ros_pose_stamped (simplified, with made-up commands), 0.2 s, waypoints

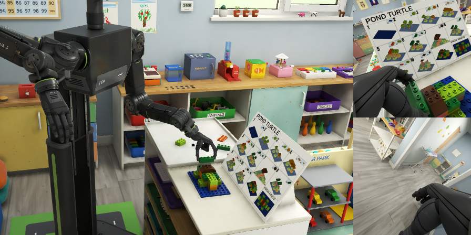R 277 -442 421, -1 0 -100, 92 -39 -1, 81, tips 13 -10 103, 18 89 104, 3 90 105, -11 90 102, -24 88 86. L 475 185 97, 29 -30 -91, -73 -69 -1, 58, tips 13 -3 105, 20 -73 105, 5 -74 105, -8 -36 47, -18 -35 43. Base. Camera 1008 -1177 910, -41 82 -40, 88 47 5
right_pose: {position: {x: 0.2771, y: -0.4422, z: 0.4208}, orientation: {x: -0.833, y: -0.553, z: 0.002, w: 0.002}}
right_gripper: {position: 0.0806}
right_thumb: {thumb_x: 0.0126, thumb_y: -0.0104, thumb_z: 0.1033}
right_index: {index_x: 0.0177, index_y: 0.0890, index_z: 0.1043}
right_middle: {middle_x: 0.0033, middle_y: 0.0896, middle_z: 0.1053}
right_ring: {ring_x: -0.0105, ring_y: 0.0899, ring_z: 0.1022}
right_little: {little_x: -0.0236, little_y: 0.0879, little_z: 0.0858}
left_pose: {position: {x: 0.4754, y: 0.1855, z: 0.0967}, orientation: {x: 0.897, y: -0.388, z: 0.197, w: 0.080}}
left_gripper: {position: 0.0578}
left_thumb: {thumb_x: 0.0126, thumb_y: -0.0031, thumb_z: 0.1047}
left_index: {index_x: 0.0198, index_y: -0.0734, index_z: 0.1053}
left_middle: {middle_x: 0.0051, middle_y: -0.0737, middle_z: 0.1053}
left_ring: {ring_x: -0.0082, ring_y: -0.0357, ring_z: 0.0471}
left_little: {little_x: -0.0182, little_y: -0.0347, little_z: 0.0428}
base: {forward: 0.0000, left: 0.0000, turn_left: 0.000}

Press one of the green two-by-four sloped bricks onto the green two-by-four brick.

right_pose: {position: {x: 0.2770, y: -0.4422, z: 0.4208}, orientation: {x: -0.833, y: -0.553, z: 0.003, w: 0.001}}
right_thumb: {thumb_x: 0.0125, thumb_y: -0.0103, thumb_z: 0.1033}
left_pose: {position: {x: 0.4771, y: 0.1829, z: 0.0957}, orientation: {x: 0.898, y: -0.384, z: 0.197, w: 0.079}}
left_gripper: {position: 0.0430}
left_thumb: {thumb_x: 0.0146, thumb_y: -0.0291, thumb_z: 0.1017}
left_index: {index_x: 0.0188, index_y: -0.0594, index_z: 0.1043}
left_middle: {middle_x: 0.0055, middle_y: -0.0617, middle_z: 0.1033}
left_ring: {ring_x: -0.0082, ring_y: -0.0359, ring_z: 0.0468}
left_little: {little_x: -0.0179, little_y: -0.0347, little_z: 0.0428}
